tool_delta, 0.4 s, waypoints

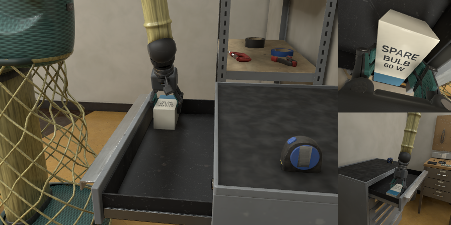R -9 397 1074, 6 93 36, -99 1 14, 71. Camera 1308, 0 37 93, 100 0 0

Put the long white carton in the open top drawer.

R499500504500500500508
